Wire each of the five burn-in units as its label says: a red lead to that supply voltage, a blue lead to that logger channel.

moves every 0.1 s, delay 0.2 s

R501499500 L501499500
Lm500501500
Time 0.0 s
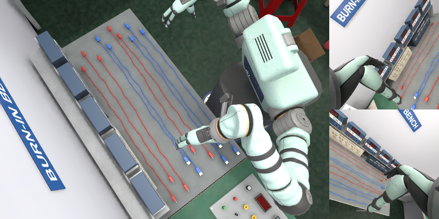C576 R518681373500600500405500469080t513490603i518589604m503590605e546674445 L526685273500600500595500531081t513510603i518411604m503410605e592677231

Li498500500m500516499
L502498500i496500500m500537488
Li496500500m501548468
Li497500500m502537463
Lm501517472
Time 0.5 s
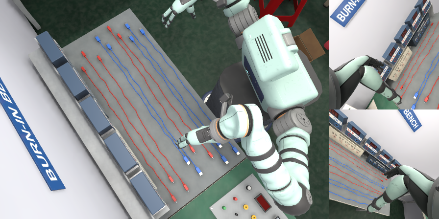C576 R518681373500600500405500469080t513490603i518589604m503590605e546674445 L526685273500600500595500531074t513510603i515411604m503437600e592677231

hold
Lm500502494
Lm500500496
Rm500499500
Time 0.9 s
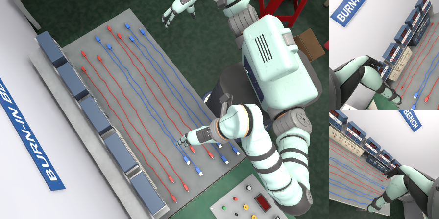C576 R518681373500600500405500469080t513490603i518589604m503590605e546674445 L526685273500600500595500531061t513510603i513411604m505463566e592677231

Ri498500500m500484499
Ri496500500m500463488
Ri496500500m501452468
Ri497500500m502463463
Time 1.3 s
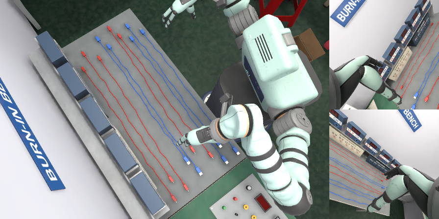C576 R518681373500600500405500469080t513490603i517589604m503586605e546674445 L526684273500600500595500531061t513511603i513411604m505463563e592677231

Rm502483472
hold
Rm500498494
Rm500500495
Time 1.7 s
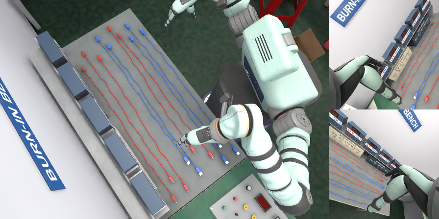C576 R518681373500600500405500469061t513490603i513589604m505537568e546674445 L526685273500600500595500531061t513511603i513411604m505463563e592677231

B501497502
Rm500500498 B505488508
B510477515
R497500505 B514466522
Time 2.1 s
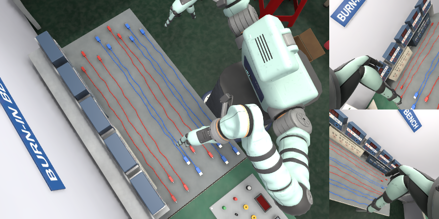C576 R518681373500600500405500469061t513489603i513589604m505537562e545674445 L526684273500600500595500531061t513511603i513411604m505463563e592677232

L496499506 B518457528
B522450534
B525445537
B526442539
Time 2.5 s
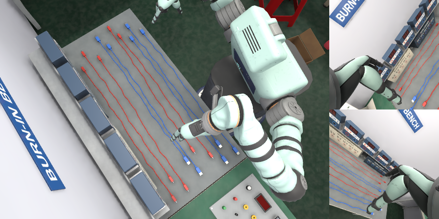C576 R505681378500600500408500462060t513489603i513589604m505536562e530674451 L520685279500600500592500538061t513511603i513411604m505463563e589677241

B526442539
B525444537
B523448534
B520455531
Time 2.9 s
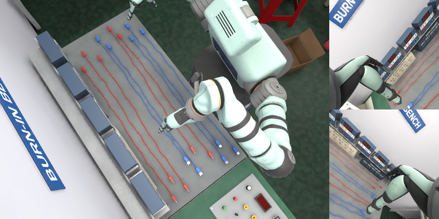C576 R486681382500600500412500452060t513489603i513589604m505536562e500674458 L512685285500600500588500548061t513511603i513411604m505463563e584677256

B516463525
B511473518
B507484511
hold
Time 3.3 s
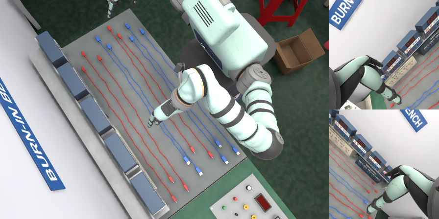C576 R467681385500600500417500444060t513489603i513589604m505536562e476674461 L503685291500600500583500556061t513511603i513411604m505463563e579677268

hold
hold
hold
hold
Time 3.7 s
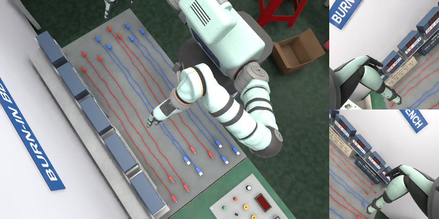C576 R466681384500600500418500443060t513489603i513589604m505536562e471674461 L503684291500600500582500557061t513511603i513411604m505463563e578677270

hold
hold
hold
hold
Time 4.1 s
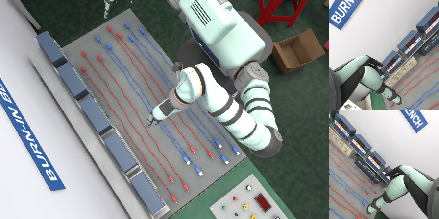C576 R466681385500600500418500443060t513489603i513589604m505536562e471674461 L502685291500600500582500557061t513511603i513411604m505463563e577677270

R501499500 L501499500
L500500500
R500500501e500496502 Le500498499
Re501493504 L501499501e502495499
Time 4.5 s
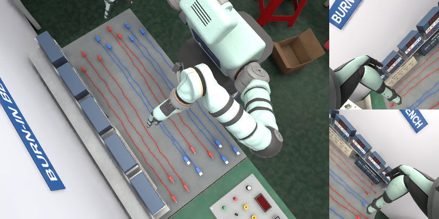C576 R466681384500600500418500443060t513489603i513589604m505536562e471674461 L502685291500600500582500557061t513511603i513411604m505463563e577677270

R502499501e502490505 Le503493499
Re502490505 Le502494498
Re503488506 L501500500e503493499
Re503487506 Le504491499
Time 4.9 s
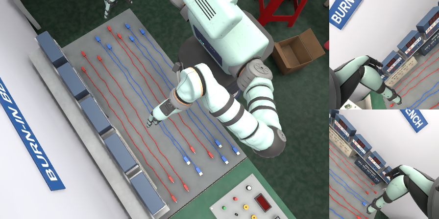C576 R466681384500600500418500443060t513489603i513589604m505536562e472671463 L502685291500600500582500557061t513511603i513411604m505463563e579675270

Re503485507 Le504490499
Re504483507 Le505489499
Re505482507 Le505488500
Re504482506 Le504488500
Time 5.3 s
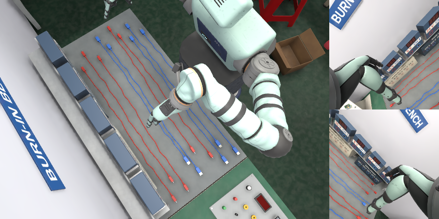C576 R466681384500600500418500443060t513489603i513589604m505536562e473665466 L502685291500600500582500557061t513511603i513411604m505463563e581670269

Re504481506 Le504488500
Re504480505 Le504488500
Re504480505 Le504488501
Re504480504 Le504488501
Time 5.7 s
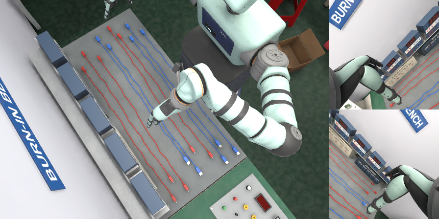C576 R466681384500600500418500443060t513489603i513589604m505536562e476657470 L502685291500600500582500557061t513511603i513411604m505463563e584664270

Re503481503 Le503488501
Re502482502 Le503489501
Re502482501 Le502489501
R501498500e501483501 Le502490501
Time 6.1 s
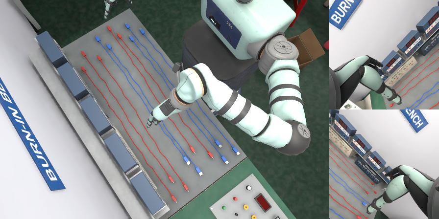C576 R466681384500600500418500443060t513489603i513589604m505536562e478648472 L502685291500600500582500557061t513511603i513411604m505463563e586658270

Re501485500 L501498501e502491501
Re501487500 Le501492501
R502498501e500489500 Le501494501
Re500490500 Le501494500
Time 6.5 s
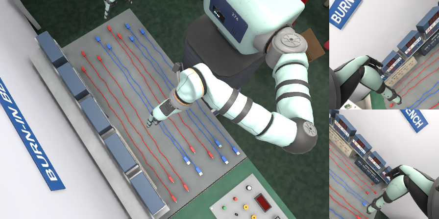C576 R466681384500600500418500443060t513489603i513589604m505536562e479641473 L502685291500600500582500557061t513511603i513411604m505463563e588653270

L502498500
R501498501e500495499 L502497500e500497500
hold
hold
